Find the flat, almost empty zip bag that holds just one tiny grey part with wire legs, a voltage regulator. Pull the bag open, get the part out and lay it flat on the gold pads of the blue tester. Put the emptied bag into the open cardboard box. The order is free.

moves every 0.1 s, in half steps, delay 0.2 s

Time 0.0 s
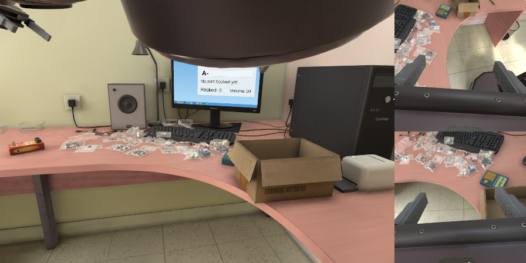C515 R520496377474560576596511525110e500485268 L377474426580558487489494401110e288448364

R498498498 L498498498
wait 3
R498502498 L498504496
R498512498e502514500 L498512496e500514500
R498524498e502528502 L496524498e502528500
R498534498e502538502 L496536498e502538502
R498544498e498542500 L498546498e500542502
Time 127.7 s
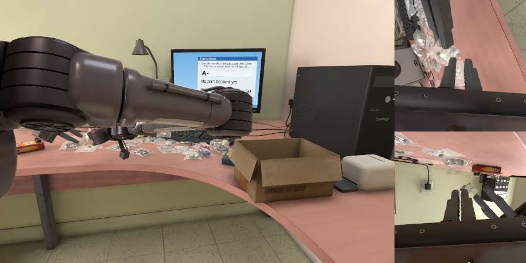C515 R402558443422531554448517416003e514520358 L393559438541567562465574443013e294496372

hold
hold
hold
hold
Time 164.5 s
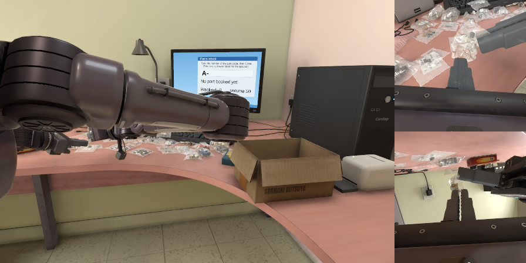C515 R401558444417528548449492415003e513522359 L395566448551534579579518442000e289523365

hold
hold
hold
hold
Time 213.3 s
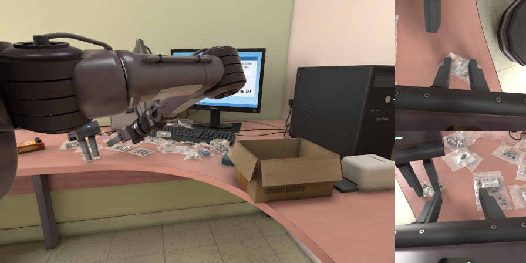C515 R419567453420550533538500592060e509500367 L403578441523597494472500404027e343489385

hold
hold
hold
hold
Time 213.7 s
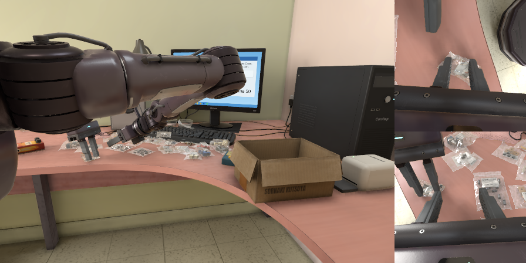C515 R419567453420550533538500592060e509500367 L403578441523597493472500404027e343489385

hold
hold
hold
hold
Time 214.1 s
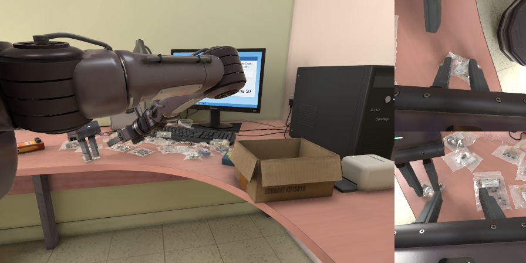C515 R419567453420550533538500592060e509500367 L403578441523597493471500404027e343489385

hold
hold
hold
hold
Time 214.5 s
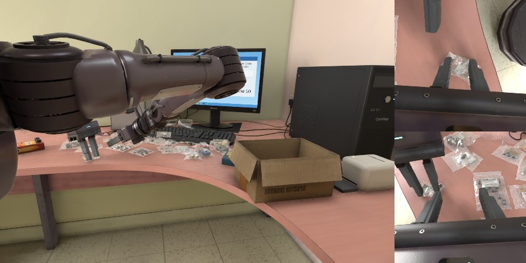C515 R419567453420550533538500592060e509500367 L403578441523597493471500404027e343489385

hold
hold
hold
hold
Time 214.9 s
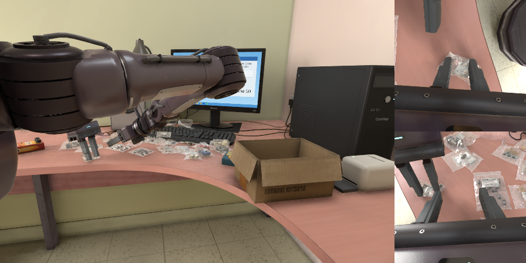C515 R419567453420550533538500592060e509500367 L403578441523597493472500404027e343489385

hold
hold
hold
hold
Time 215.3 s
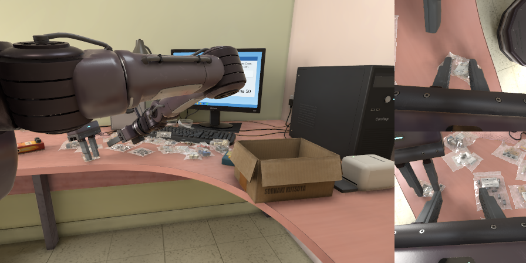C515 R419567453420550533538500592060e509500367 L403578441523597493471500404027e343489385

hold
hold
hold
R500500498500500500520 L498506496500498500500
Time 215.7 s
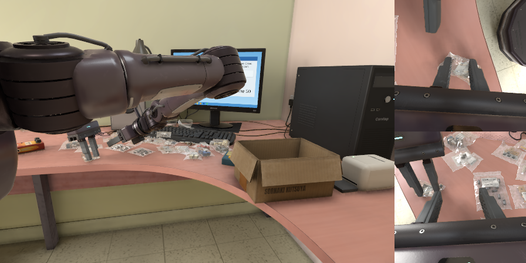C515 R419567453420550533538500592060e509500367 L403578441523597493471500404027e343489385

R501500494500496498500 L498504498500486500500
R503500490500490498500 L498504500500472500500
R503498488500488498500 L496504500500464500500
R503498488500490496500 L496504500500462500500
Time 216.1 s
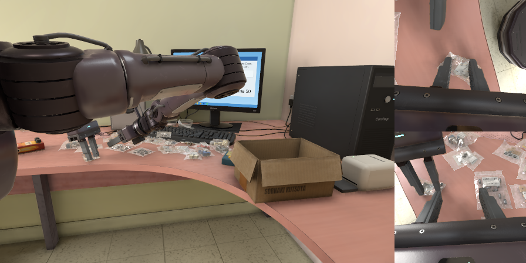C515 R420567452419551530535500594073e509499367 L403578441524597496482501402027e341490385

R503498488500490496500 L496504500498464500500
R503500488498488498500 L496504500498464500500
R503502488498488498500 L496504502500464500500
R503500488498488496500 L494504501500464500500
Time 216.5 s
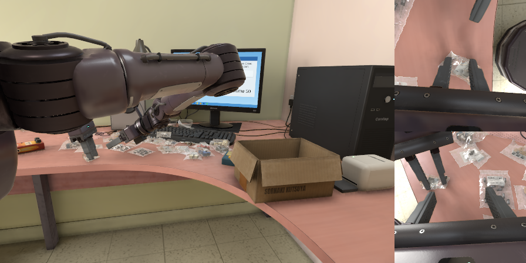C515 R421567449418553522526500597080e509498368 L402578442524597503513500401027e337492385

R504500486500488496500e493504507 L494504499500464500500
R503500488500490498500e495510506 L496504500500464500500
R503500488498490498500 L496504502500464500500
R503498488498488496500 L494504501500462500500
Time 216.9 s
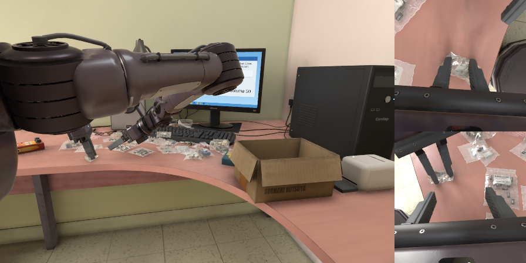C515 R422567447417554515518500598080e509498368 L402578443522597510539500408027e334493385

R503500488500488496500 L494504499500462500500
R503500488500490498500 L494504499500464500500
R504500486498490498500 L494504499500464500500
R503500488500490496500 L494504501500464500500
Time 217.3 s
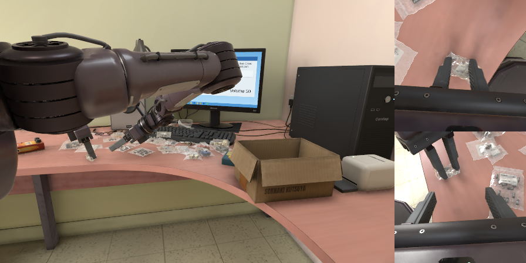C515 R423568445418556508510500600080e508497369 L401578443519597515560500420027e332495385

R503500494500492498500 L494504501500464500500
R500498496 L494504501500464500500
L494504499500464500500
R498498498 L492504499500464500500
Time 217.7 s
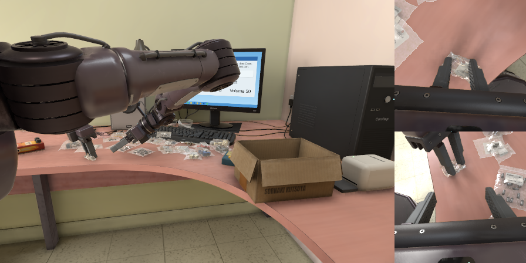C515 R424568444418557503504500600080e507496370 L400578444515597519579500439027e333496386

L494504499500464500500
L494504499500462500500
L494504499500462500500
L492504499500464500500
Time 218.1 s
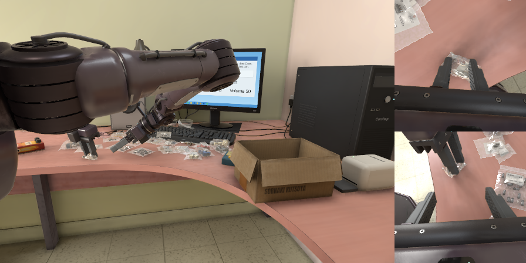C515 R424568444418557503504500600080e507496370 L399578444509597523593500463027e335497386

L492504499500464500500
L492504499500464500500
L492504499500464500500e524502501
L492504497500466500500e526498501
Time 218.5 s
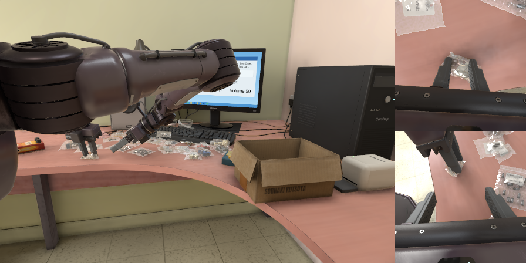C515 R424568444418557504504500600080e507496370 L398578445502597524600500493027e337498386

L494504497500478500500e518500500
hold
hold
hold
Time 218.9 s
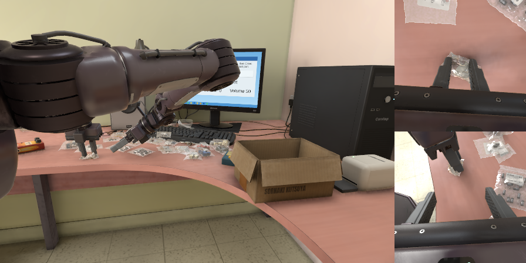C515 R424568444418557504504500600080e507496370 L398578445499597524600500506027e340497386

hold
hold
hold
hold
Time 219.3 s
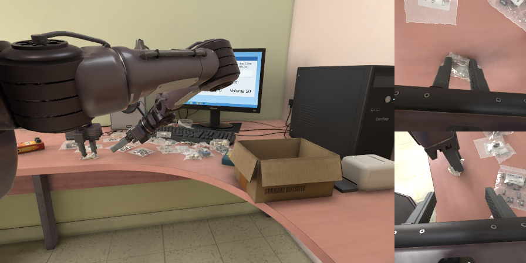C515 R424568444418557503504500600080e507496370 L398578445499597525600500506027e340497386

hold
hold
hold
hold
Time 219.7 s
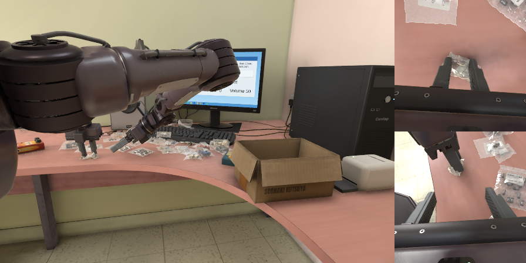C515 R424568444418557504504500600080e507496370 L398578445498597525600500506027e340497386

hold
hold
hold
hold
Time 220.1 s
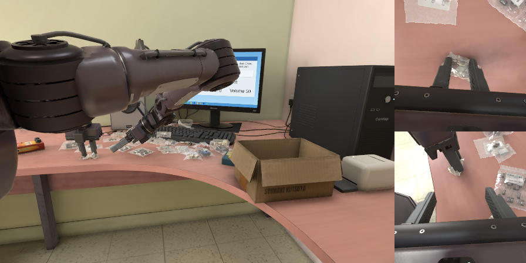C515 R424568444418557504504500600080e507496370 L398578445499597525600500506027e340497386

hold
hold
hold
hold
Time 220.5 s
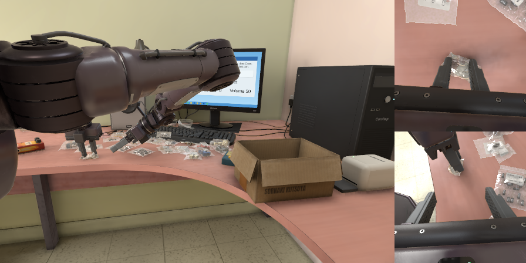C515 R424568444418557504504500600080e507496370 L398578445498597525600500506027e340497386

hold
hold
hold
hold
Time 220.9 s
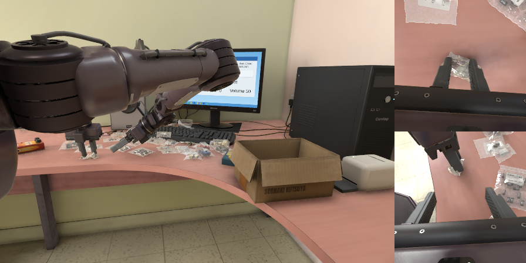C515 R424568444418557504504500600080e507496370 L398578445498597525600500506027e340497386

hold
hold
hold
hold
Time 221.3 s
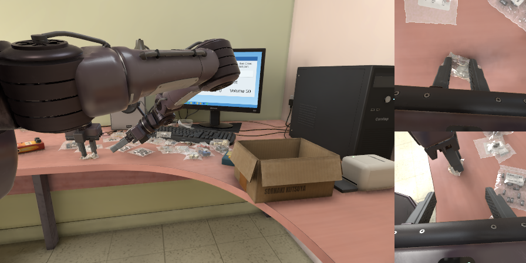C515 R424568444418557504504500600080e507496370 L398578445498597525600500506027e340497386

hold
hold
hold
hold
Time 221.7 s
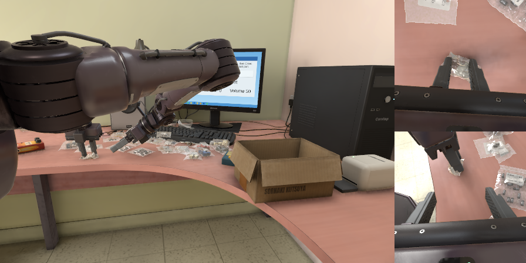C515 R424568444418557504504500600080e507496370 L398578445499597525600500506027e340497386

hold
hold
hold
hold
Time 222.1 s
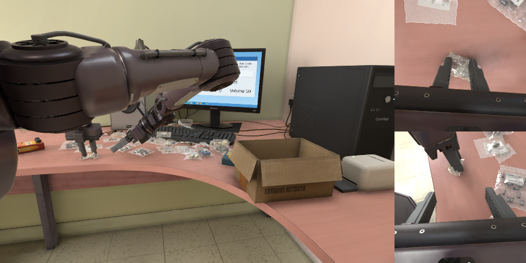C515 R424568444418557504504500600080e507496370 L398578445498597525600500506027e340497386

hold
hold
hold
hold
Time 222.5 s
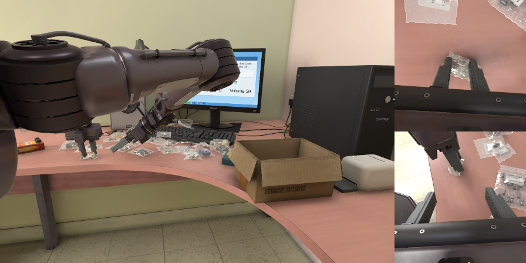C515 R424568444418557504504500600080e507496370 L398578445498597525600500506027e340497386

hold
hold
hold
hold
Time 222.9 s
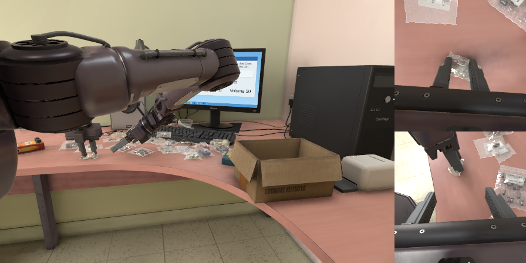C515 R424568444418557504504500600080e507496370 L398578445498597524600500506027e340497386

hold
hold
hold
hold
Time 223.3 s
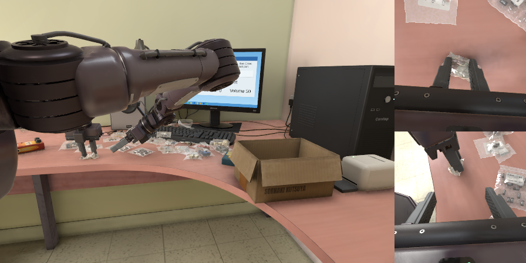C515 R424568444418557504504500600080e507496370 L398578445498597524600500506027e340497386

hold
hold
hold
hold
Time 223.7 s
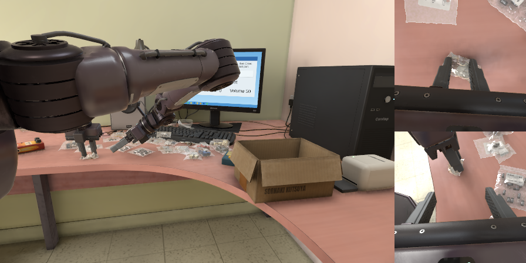C515 R424568444418557504504500600080e507496370 L398578445498597524600500506027e340497386

hold
hold
hold
hold
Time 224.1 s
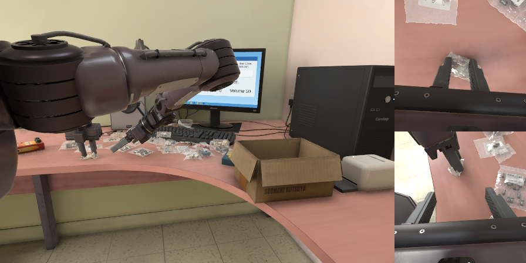C515 R424568444418557504504500600080e507496370 L398578445498597524600500506027e340497386

hold
hold
hold
hold
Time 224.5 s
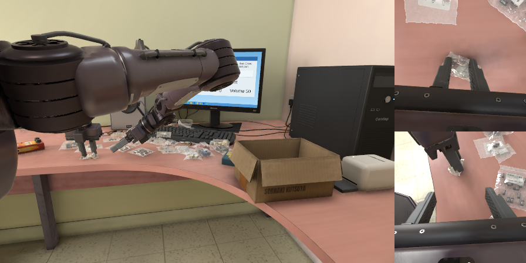C515 R424568444418557504504500600080e507496370 L398578445498597524600500506027e340497386

hold
hold
hold
hold
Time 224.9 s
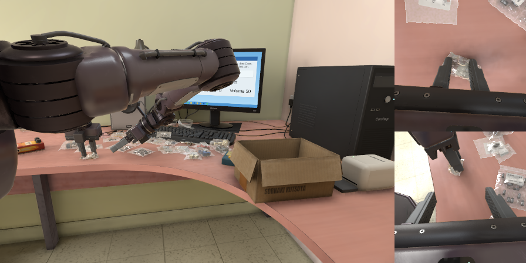C515 R424568444418557504504500600080e507496370 L398578445498597524600500506027e340497386

hold
L498492498
L498480498e508484499
L498472498e508474497
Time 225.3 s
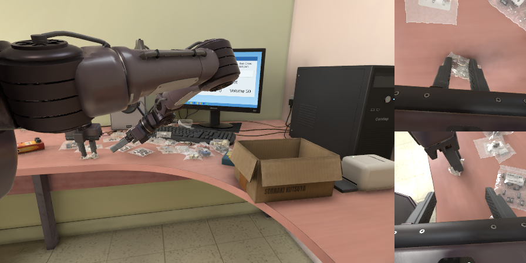C515 R424568444418557503504500600080e507496370 L398577445498597524600500506027e340497386

L498472496500500500540e508478497
L499482494500500500540e506482497
L499492494500500500540e506486497
L499496494500500500540e506488497
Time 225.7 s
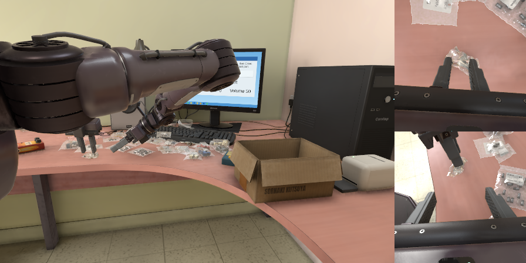C515 R424568444418557504504500600080e507496370 L398573445498597524600500506027e340492385

L499496492500500500540e504492498
L499496490500500500540e504494498
L499498492500500500540e504496498
L499498494500500500534e504496498
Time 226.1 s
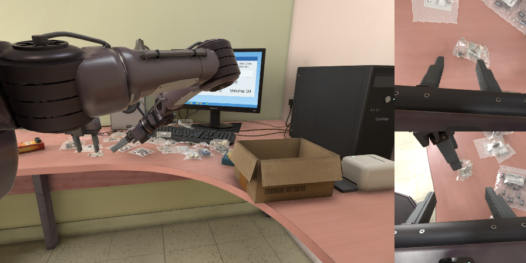C515 R424568444418557504504500600080e507496370 L398572443498597524600500506066e340489385

hold
hold
hold
hold
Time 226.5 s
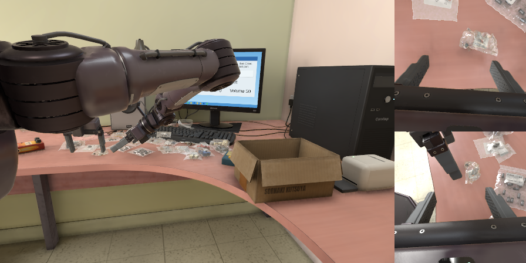C515 R424568444418557504504500600080e507496370 L398572443498597524600500506100e340488384

hold
hold
hold
L496500498
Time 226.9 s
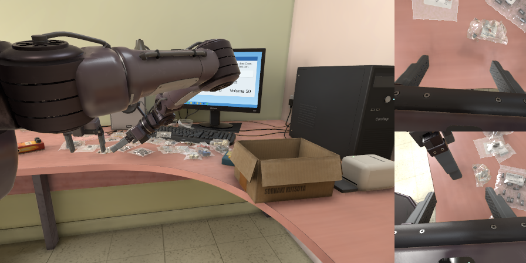C515 R424568444418557503504500600080e507496370 L398572443498597524600500506100e340488384

hold
hold
hold
hold
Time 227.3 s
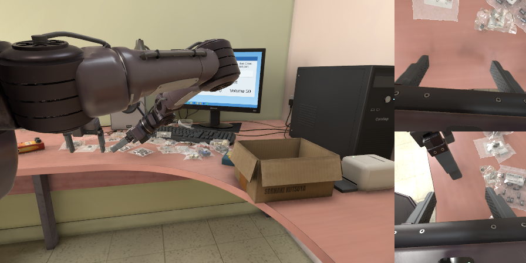C515 R424568444418557503504500600080e507496370 L398573443498597524600501506100e340488384

hold
hold
hold
hold
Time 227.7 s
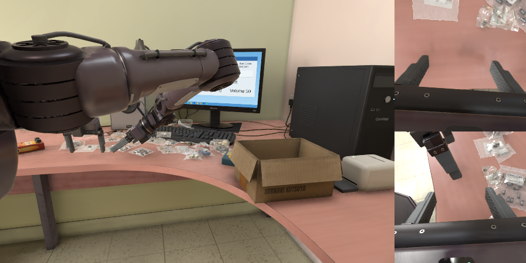C515 R424568444418557504504500600080e507496370 L398573443498597524600501506100e340488384

hold
L498498498
hold
hold
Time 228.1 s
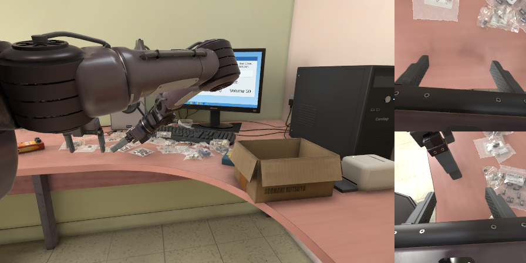C515 R424568444418557504504500600080e507496370 L398572443498597524600501506100e340488384

hold
hold
hold
R518498518500502502510 L511498513512504499506
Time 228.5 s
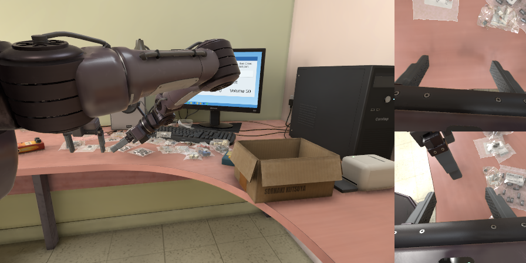C515 R424568444418557504504500600080e507496370 L398572443498597524600501506100e340488384

R538498538 L525498531524508499500
R545498543502504504500 L530498536526508499500
R545498543502504504500 L528498535526508499500
R545496543502502504500 L528496535528510499500
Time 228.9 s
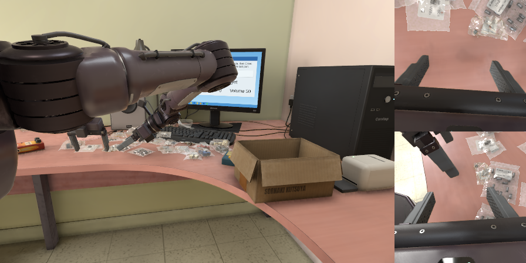C515 R431568451417555505506500600090e505497372 L402572449500593537600500502100e342488384

R540496539502502504500 L528496533528510499500
R524498523 L528496533528508499500
R507498507500502500500 L525496531526508499500
L514496518516506498500
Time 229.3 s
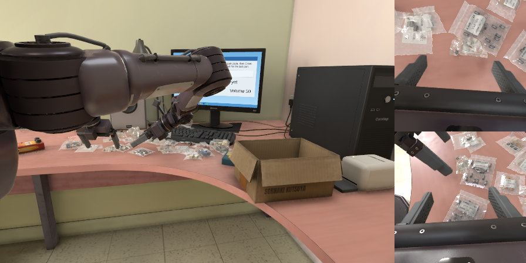C515 R440568459415553507508500600090e502499375 L410572458503582558600500494106e345489384

hold
L498498498
hold
hold
